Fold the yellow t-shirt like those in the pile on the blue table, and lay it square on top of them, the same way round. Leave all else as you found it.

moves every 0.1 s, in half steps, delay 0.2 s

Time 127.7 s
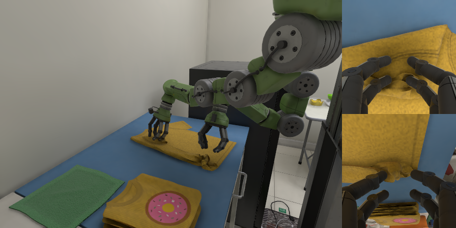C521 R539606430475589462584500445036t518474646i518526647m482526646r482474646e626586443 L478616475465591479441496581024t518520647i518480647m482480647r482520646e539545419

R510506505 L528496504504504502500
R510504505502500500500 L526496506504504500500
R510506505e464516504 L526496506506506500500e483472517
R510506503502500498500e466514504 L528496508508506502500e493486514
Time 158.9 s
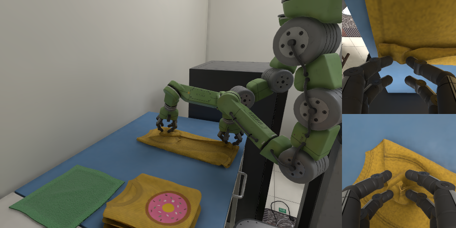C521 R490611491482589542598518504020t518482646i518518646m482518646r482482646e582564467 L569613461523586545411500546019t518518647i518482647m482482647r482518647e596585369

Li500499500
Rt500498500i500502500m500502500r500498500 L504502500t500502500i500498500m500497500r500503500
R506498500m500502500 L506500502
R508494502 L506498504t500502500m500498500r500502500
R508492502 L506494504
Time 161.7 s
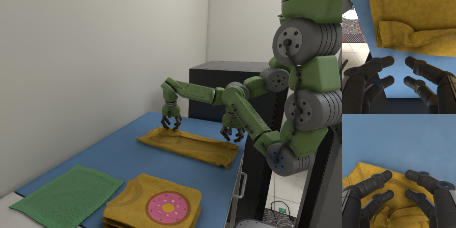C521 R498613502502594535598505480019t518482647i518518646m482517646r482483646e578560473 L573614467519591536411500545017t518517646i518484646m482484646r482517646e591585376

R496500468500498504500 L494502476
R496498468502496504500 L492502475
R498496470502496506500 L493504478498500502500
R498494474502496506500 L495504480
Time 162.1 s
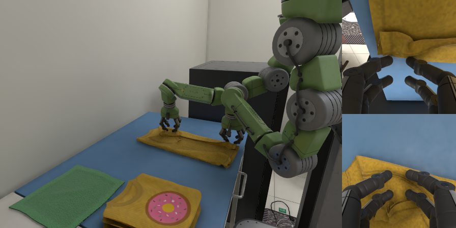C521 R497614497502594534597506479020t518482647i518518647m482518647r482482646e577560471 L571614464519591536411500545019t518518646i518482646m482483647r482518646e592585374

R498494474502494506500 L497504482498500502500
R498496474502494506500 L497504482498500502500
R498498474502494506500 L497504482
R498500472502496506500 L497504482498500502500
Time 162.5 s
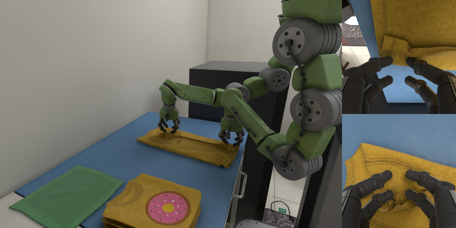C521 R495613491497593535598510482020t518482647i518518647m482518647r482482646e578560469 L569614460518592535411500545019t518518646i518482646m482483647r482518646e594584371

R498500472500496506500 L495504484
R498502474500496506500 L497506484498500500500
R498502474500494506500 L497506484498500500500
R496502474502494506500 L497506482498500502500
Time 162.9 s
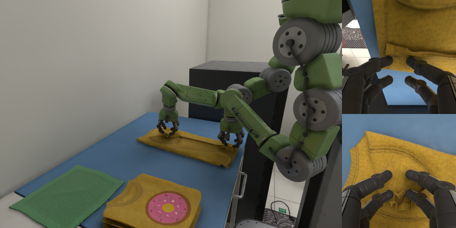C521 R493613486492593536598514485020t518482647i518518647m482518647r482482646e579562466 L567614456517592534411500546019t518518646i518482646m482483647r482518646e595584369

R496500472502496506500 L497506482498500502500
R496502470500496506500 L497504482498500502500
R496504472500496506500 L497504484498500502500
R496504474500494504500 L497504484498500502500
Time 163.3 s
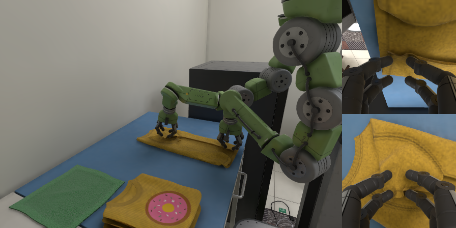C521 R491613480487592536598518489020t518482647i518518647m482518647r482482646e579563464 L566615452517593533411500546019t518518646i518482646m482483647r482518646e597583368

R497500478500496504500 L497504486
R499496484500498504500 L497500486498500502500
R499490488500498504500 L499494488
R499480490 L499486490
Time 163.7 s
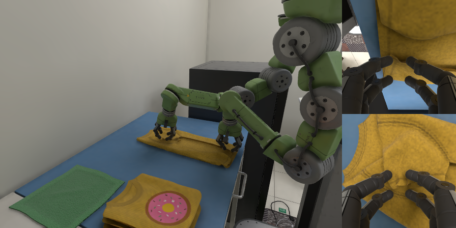C521 R489614474483592535597522491020t518482647i518518647m482518647r482482646e580563462 L564615448516593532411500546019t518518646i518482646m482483647r482518646e598583367

R499472492498498502500 L499480492498500500500
R500468494498500502500 L497474492496500502500
R502468498498500502500 L496472494
R504478498500500502500 L500482496
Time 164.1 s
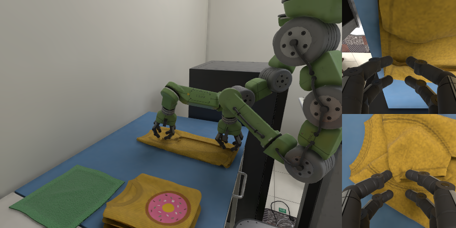C521 R487610472481592534597523492020t518482647i518518647m482518647r482482646e579562461 L562611446516594531411500546019t518518646i518482646m482483647r482518646e599582367

R504490500
hold
hold
R540496506494506500500t500499500 L499502492494500504500i500499500m500499500
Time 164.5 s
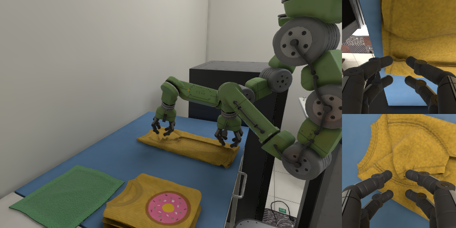C521 R487606472479592534597525492020t518482647i518518647m482518647r482482646e579561461 L561607445515594530411500545019t518518646i518482646m482483647r482518646e598581369

R573490513488512497500i500501500m500501500r500499500 L491498479490502505500t500501500r500501500
R591488514484516497500 L492498475488502507500i500499500m500499500
R591490512484518497500t500499500m500501500r500499500 L492500475486502507500i500499500m500499500
R592494510484518497500m500501500r500499500 L491502477486502507500m500499500
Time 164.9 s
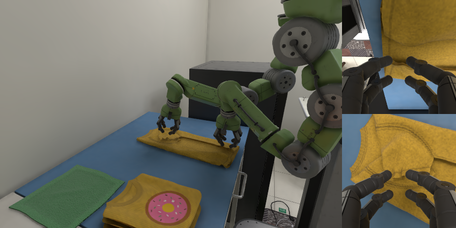C521 R495604473482594530596523485021t518481647i518519647m482518647r482482646e584563462 L559606442513596526411500546021t518519646i518482647m482482647r482519646e598580369

R588496505484518495500t500499500i500501500m500501500r500499500 L489502477486502507500t500501500i500499500m500499500r500501500
R586498501484518495500 L491502479485502509500m500499500
R586500499484516495500t500499500i500501500m500501500r500499500 L493502480485502509500t500501500i500499500m500499500r500501500
R587500493484516495500 L495502482488502507500
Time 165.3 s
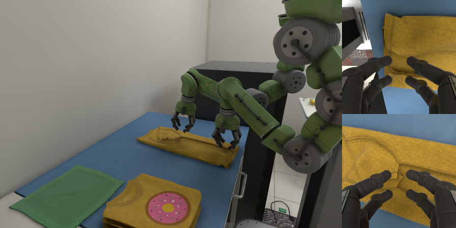C521 R513603474486597520594519471023t518480647i518519647m482519647r482481646e597567466 L556606437509598516412500547022t518519646i518481647m482481647r482519646e598576369

R585500491484518495500t500499500i500501500m500501500r500499500 L495502484488502507500t500501500i500499500m500499500r500501500
R583502487484518495500r500499500 L497502484485502509500i500499500
R581502481486516495500 L497504486485502509500
R580504475488512495500 L497504488490502505500
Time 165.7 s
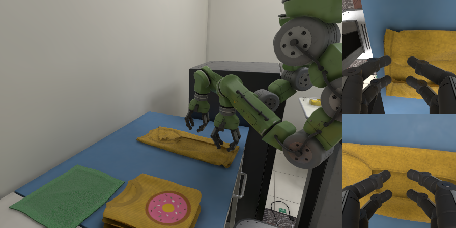C521 R530602473490599511590514458025t518479647i518520647m482520647r482480646e610569468 L554605433504600507413500549024t518520646i518480647m482480647r482520646e597573369

R578506473490508493500 L499504488494502504500
R578508469494504494500e504500502 L499506488e495476514
R578510467496502494500 L499506488
R578516467496500494500 L501508488
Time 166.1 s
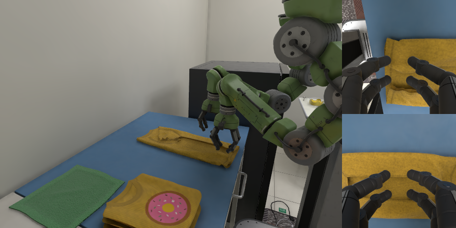C521 R546602468494600503587507451025t518479647i518521647m482521647r482479647e623570469 L553605430500600500413500550025t518521646i518479647m482479647r482521646e597570369

R580520467497500492500 L501508490
R578520465497500492500 L502508492
R572520466496500494500 L502508494
R548514477
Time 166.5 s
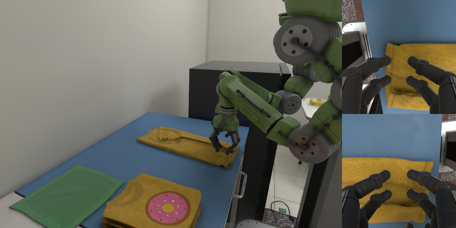C521 R561605461498600501587503450025t518479647i518521647m482521647r482479647e635571470 L552606428500600500413500550025t518521646i518479647m482479647r482521646e599567367

R521508489
hold
hold
R502514496 L504514498
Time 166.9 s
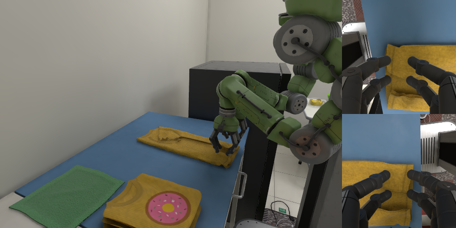C521 R569606458500600500587500450025t518479647i518521647m482521647r482479647e643572473 L552607427500600500413500550025t518521646i518479647m482479647r482521646e599567367

R502526494 L504526498
R500532492e477512491 L504530498
R500532492 L504530498
R502530492 L504528498
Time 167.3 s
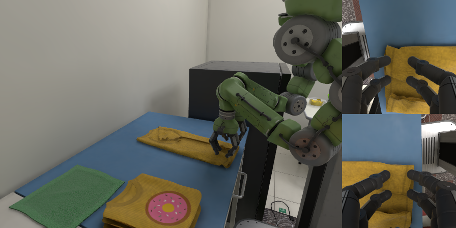C521 R569609457500600500587500450025t518479647i518521647m482521647r482479647e643574473 L552610427500600500413500550025t518521646i518479647m482479647r482521646e599569366

R502530494500498500500 L504528498
R502530494 L504528498
R502530492e479504491 L504528498502498500500
L504520498
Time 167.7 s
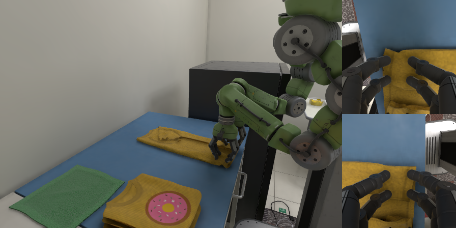C521 R569615456500600500587500451025t518479647i518521647m482521647r482479647e643576473 L552615427500600500413500550025t518521646i518479647m482479647r482521646e600571366

R504508496
R504504498
hold
hold
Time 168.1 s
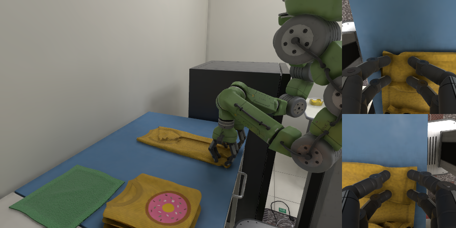C521 R569618456500600500587500451025t518479647i518521647m482521647r482479647e644576473 L551618427500600500413500549025t518521646i518479647m482479647r482521646e601573365

hold
R502504496
R504506496 L504502498
R504506496
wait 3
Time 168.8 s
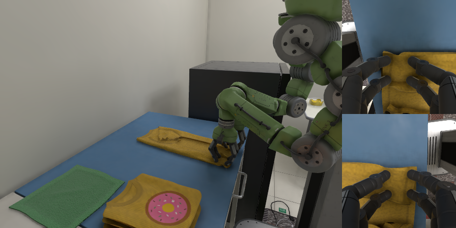C521 R569618456500600500587500451025t518479647i518521647m482520647r482479647e644577473 L551618427500600500413500549025t518521646i518479647m482479647r482521646e601573365

hold
R502506498 L504506498
R502510498 L504508498
R504512496 L504510500
R504512496 L502510500
R504512498m500501500
R504512498500500498500 L504506498
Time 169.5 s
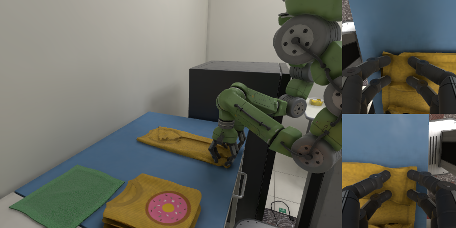C521 R568619456500600500587500451025t518480646i518520646m482520646r482479646e644577473 L551618427500600500413500549025t518521646i518479647m482480647r482521646e601573365

R504510498 L504506498
L504508498
Ri500501501m500501501r500499501 Lm500499500
Rt500498501
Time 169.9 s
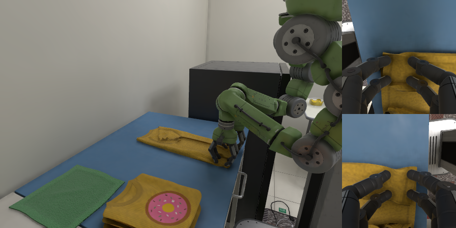C521 R568619456500600500587500451024t519480646i518520646m482520646r482480646e644577473 L551619427500600500413500549025t518521646i518479647m482480647r482520646e601573365

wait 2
Rr500498501 Lr500501501
Rm500502501 L504508498i500499500
hold
Ri500502500 Lt500500501
Rt500501500i500499500m500499500r500500501 Lt500499501i500501501m500501501r500499501
Rt500504499i500494499m500495499r500505499 L502508500t500495498i500507498m500506498r500493498
R502510498t500508497i500488496m500489496r500511496 Lt500489496i500516495m500516495r500483495
R502510500t500513495i500480492m500481492r500520492 L502508500t500483493i500524490m500524490r500476490
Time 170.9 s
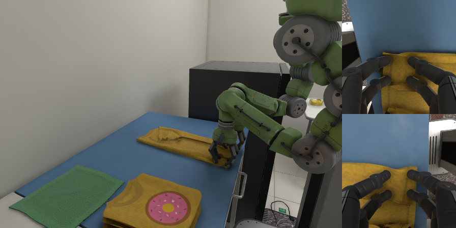C521 R568619456500600500587500451024t519480647i518520646m482520646r482480647e644577473 L551619427500600501413500549024t518520647i518480647m482480646r482520647e601573365

R502510500t500517493i500476489m500475489r500525489 L502506500t500484494i500522490m500522490r500477489
Rt500516493i500478489m500478489r500522489 L500504500t500488495i500517492m500518491r500481490
R502508498t500516493i500479489m500478489r500523488 L500504500i500516492m500518492r500481491
L502506502
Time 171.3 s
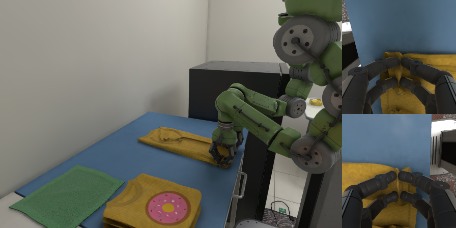C521 R568620456501600500587499451000t519490643i518506642m482508642r482492643e643577473 L551620427500600500413500549000t518509643i518493642m482492642r482508643e601574365

R502510500t500518491i500476486m500474486r500526485 L502508502t500487494i500519490m500521490r500479489
R502510500t500521489i500472483m500471483r500530482 L500508502t500482491i500525486m500527485r500473484
R500510500t500522488i500470481m500469481r500531480 Lt500480489i500528483m500530482r500469481
R500510500t500523487i500468479m500468479r500533478 L500508502t500477487i500531479m500533479r500467478
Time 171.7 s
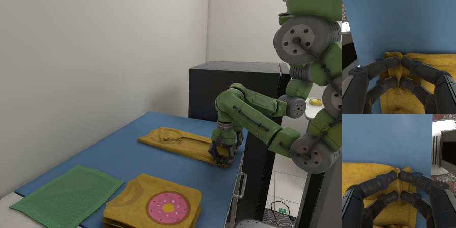C521 R568620456501600500587500451000t519491643i518507642m482508643r482492643e643577473 L550620427500600500413500549000t518509643i518493643m482492643r482508643e600574366

R500510500t500523486m500467478 Li500532478m500533478r500466477
R500510502r500534477 L500508500t500477486m500534478
L500508500i500533478
R500510500
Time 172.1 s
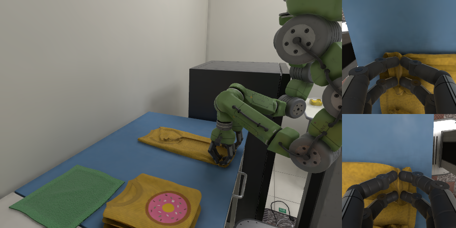C521 R567620456501600500587499451000t519492644i518507643m482508643r482492643e642577473 L550620428500600501413500549000t518508644i518493643m482492643r482508643e600574367

L502510500
R502508500
hold
hold
hold
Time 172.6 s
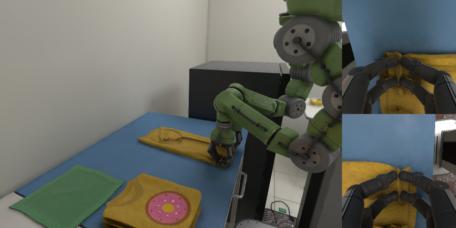C521 R567620457501600500587499450000t519492644i518507643m482508643r482492643e642577472 L550620428500600501413500549000t518508644i518493643m482492643r482508643e600574367

R500496500 L500496500498502500500
R498484502500500502500 L498482502
R494474504 L496474504
R494472504 L498472504r500465476
R494472504 L496472504500500502500
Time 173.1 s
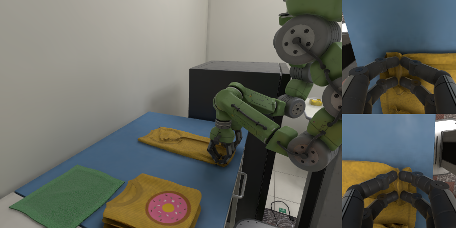C521 R566618457500600500587500450000t519491644i518507643m482508643r482492643e642577472 L549618428500600500413500550000t518508644i518493643m482492643r482508644e599573368

R492474505 L494474506
R490474505 L490476507
R488476507 L487476509
R486478507 L485476509
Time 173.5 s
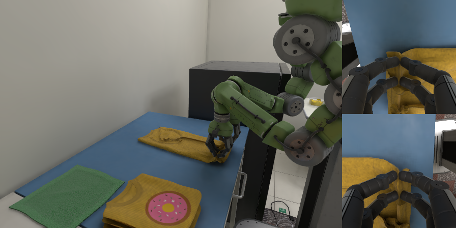C521 R564612458500600500587500451000t519491644i518507643m482508643r482492643e639574471 L547612429500600500413500550000t518508644i518493643m482492643r482508644e597571370

R486478507 L487478509
R485478509 L485478509
R485480509 L485478509
R483480509 L485480511
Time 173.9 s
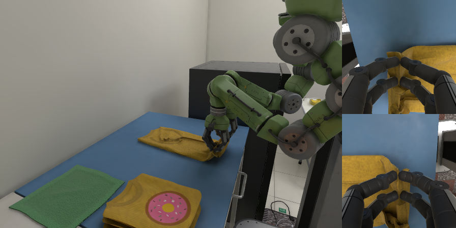C521 R560606460500600500587500450000t519491644i518507643m482508643r482492643e636570471 L543606432500600500413500550000t518508644i518493643m482492643r482508644e595568374

R483480511 L483482511
R481482511 L481482513
R483484511 L481484511
R490490505 L492490505
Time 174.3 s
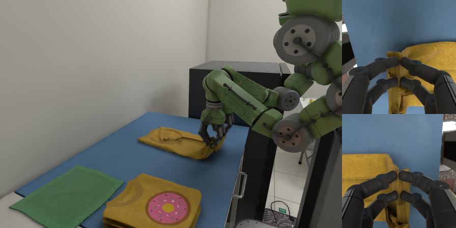C521 R556601463500600500587500450000t519491644i518507643m482508643r482492643e632566470 L539601434500600500413500550000t518508644i518493643m482492643r482508644e592564378

Re480458499 Le481468521
L504502498
Le483472519
Le483472519
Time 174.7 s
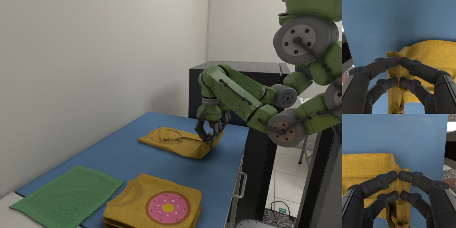C521 R553599465501600500587500451000t519491644i518507643m482508643r482492643e630561470 L536599436500600500413500550000t518508644i518493643m482492643r482508644e589562380

hold
hold
hold
R494488506 L494490506
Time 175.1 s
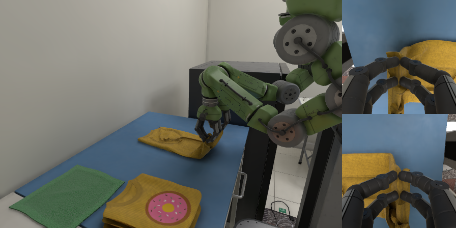C521 R553599464500600500587500450000t519491644i518507643m482508643r482492643e631559470 L536599436500600500413500550000t518508644i518493643m482492643r482508644e589562380

R483476513 L483476513
R475470518 L475470516
R473472518 L475472516
R473472518e434488502 L473474516
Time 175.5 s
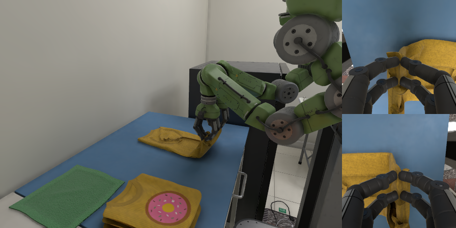C521 R551596466500600500587500450000t519491644i518507643m482508643r482492643e628557469 L534596437500600500413500550000t518508644i518493643m482492643r482508644e587560382

R475476516500502500500e436488504 L473474516e462490536
R473478516 L473478516
R473480518 L473480518
R473482518 L471482518
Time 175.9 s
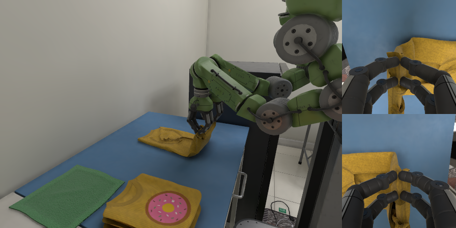C521 R544590470500600500587500450000t519491644i518507643m482508643r482492643e621554469 L528590441500600500413500550000t518508644i518493643m482492643r482508644e582555388

R471482518 L469482518
R469484520 L469484518
R469486520 L469484518
R469486520 L467486518
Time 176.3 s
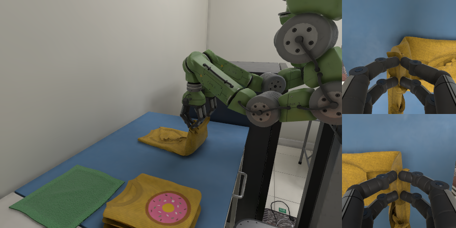C521 R537586474501600500586499450000t519491644i518507643m482508643r482492643e614549470 L521586445500600500413500550000t518508644i518493643m482492643r482508644e576551393

R467488520 L467488520
R467492520 L467492520
R469496520 L467496518
R469502520 L467500518500500500500
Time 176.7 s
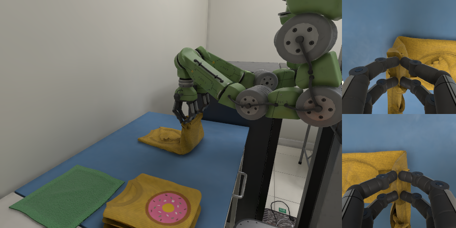C521 R529583479501600500586499450000t519491644i518507643m482508643r482492643e606546471 L513583450500600499413500550000t518508644i518493643m482492643r482508644e569548399

R469508520 L469506518
R469512520500500500500e433494518 L469510518500500500500
R469516520e435488520 L469516518
R469518520 L469518518500500500500
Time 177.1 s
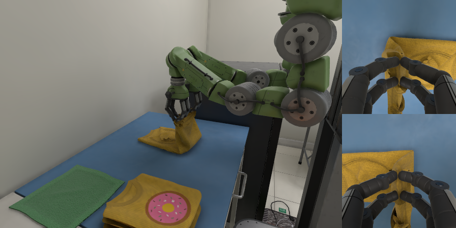C521 R521583483501600500586499450000t519491644i518507643m482508643r482492643e598545473 L504583455501600499413501550000t518508644i518493643m482492643r482508644e562547405

R471520518500500500500 L469520516
R471520518 L471518516500500500500
R473524518500500500500 L473522514
R475526516498500500500 L475524514500500500500
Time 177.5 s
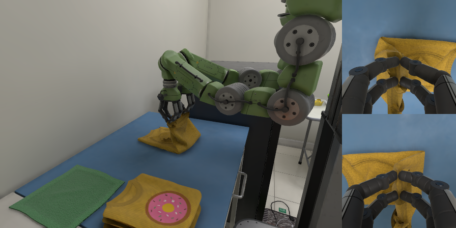C521 R513586488502600499586498450000t519491644i518507643m482508643r482492643e591544475 L497586459502600499413502550000t518508644i518493643m482492643r482508644e555548410

R477526517 L475526512500500498500
R477528517500500498500 L475526512
R477530515 L477528511498500498500
R479532515498500498500 L477530511
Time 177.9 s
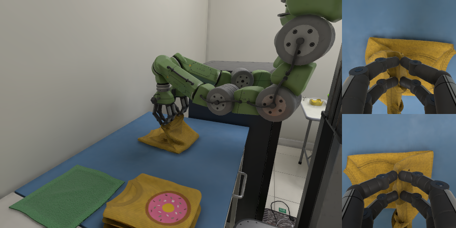C521 R507591492503600498586497450000t519491644i518507643m482508643r482492643e584545478 L490592463503600498413504550000t518508644i518493643m482492643r482508644e549550414

R479532515 L479530511
R479530515 L479530511500500500500
R481530515500500500500 L479530511
R481532515 L481530509500500498500
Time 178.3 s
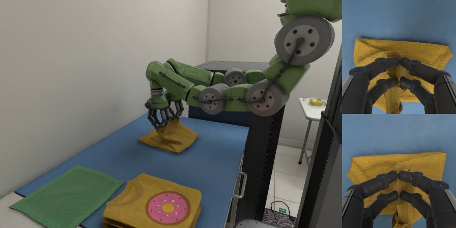C521 R500598496505600497586494450000t519491644i518507643m482508643r482492643e577545480 L484598467505600497414506550000t518508644i518493643m482492643r482508644e544550418

R483534513500500500500 L482532507
R485536511498500498500e455488517 L484532505498500498500e446426533
R489534509e436472524 L490532501496500498500
R498520506500498498500e449464521 L500518496
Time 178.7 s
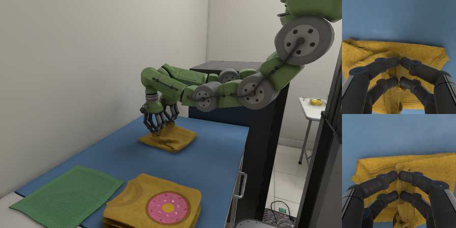C521 R495605499506600496586493450000t519491644i518507643m482508643r482492643e571545483 L478605470507600496414508550000t518508644i518493643m482492643r482508644e538548422

R508508500e461470516
Re467478512
hold
hold
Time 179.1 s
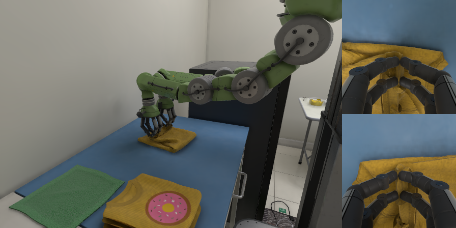C521 R492610501508600495586491450000t519491644i518507643m482508643r482492643e567544484 L475610472508599494414510549000t518508644i518493643m482492643r482508644e535543424

hold
hold
R510498499500500500500
R508498499 L508492493
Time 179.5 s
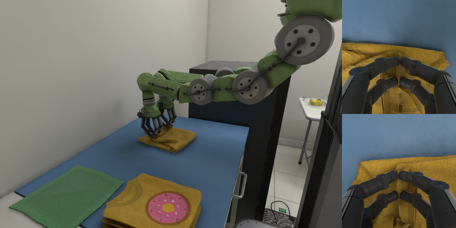C521 R492610501508600496586491450000t519491644i518507643m482508643r482492643e567544484 L475610471508600494414510549000t518508644i518493643m482492643r482508644e535543424

R502496502502500502500 L504492494502502502500
R496494504502500504500 L500490498504502504500
R496492506502500506500 L498490498504500506500
R496494506502500506500 L498490496504500506500
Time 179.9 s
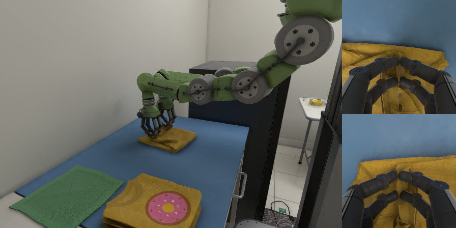C521 R491610501508600496586491450000t519491644i518507643m482508643r482492643e567544484 L475610472508600495414510550000t518508644i518493643m482492643r482508644e535543424

R496494508504500506500 L498492496504500504500
R496494506 L498492494504500504500
R496494506504498504500 L500492494504500506500
R498492504504498506500 L502494494
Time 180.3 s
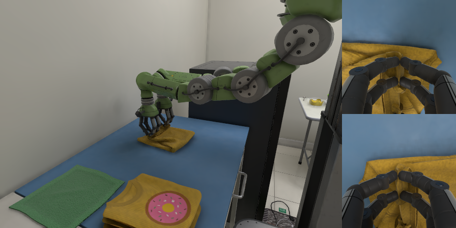C521 R488610502505600497586494450000t519491644i518507643m482508643r482492643e565543485 L472610473505600497414506550000t518508644i518493643m482492643r482508644e534542425

R502490502
hold
hold
hold
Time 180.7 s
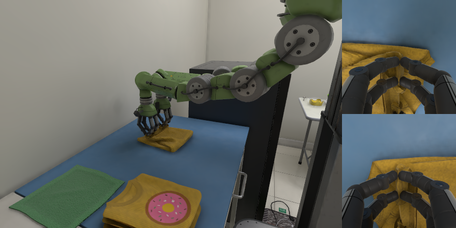C521 R486611504504600498587496450000t519491644i518507643m482508643r482492643e564543485 L470609474503600499413503550000t518508644i518493643m482492643r482508644e533542425

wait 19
R506486498
hold
hold
hold
hold
hold
hold
hold
R506484498
hold
hold
